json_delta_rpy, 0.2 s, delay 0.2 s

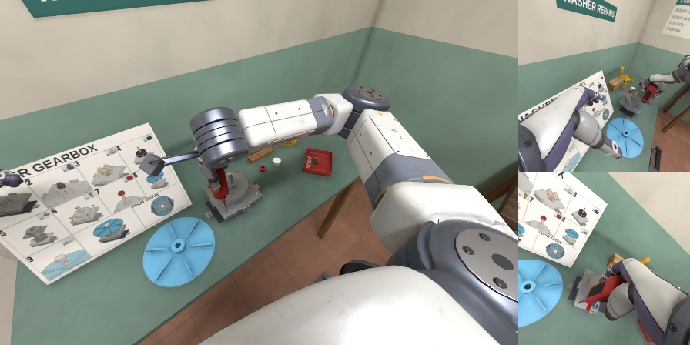R 448 -82 224, -1 0 -100, 100 -4 -1, 36, tips 15 21 124, 21 72 126, 4 72 125, -12 72 121, -28 68 109. L 478 279 328, -32 -66 -68, -87 49 -7, 96, tips 15 12 123, 21 -104 125, 4 -106 125, -13 -107 122, -28 -104 102. Base. Head -28 48. Camera 118 -37 599, 59 -31 -74, -47 -88 0

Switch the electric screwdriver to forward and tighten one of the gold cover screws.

{"right": {"position": {"x": -0.1, "y": -0.1, "z": -0.4}, "grip": 0.22}}
